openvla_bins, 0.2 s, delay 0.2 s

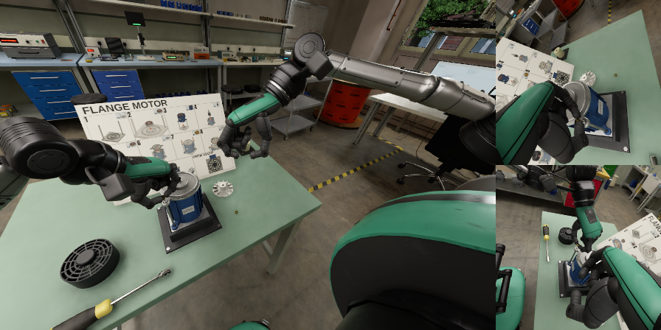R -8 -11 352, -6 92 39, -100 -2 -10, 11, tips 17 28 106, 18 65 108, 6 44 74, -10 40 66, -22 39 60. L -195 79 384, -8 77 64, -48 53 -70, 0, tips 18 -35 106, 19 -56 108, 7 -45 64, -10 -42 58, -22 -41 52. Base. Head -33 32. Camera 491, 8 -77 -63

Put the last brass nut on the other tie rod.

128 128 128 128 128 128 30 128 128 128 128 128 128 128 128 128 128 128 128 128 128 128 129 129 129 128 128 128 1 128 128 128 128 128 128 128 128 128 128 128 128 128 128 128 128 128 128 128 128
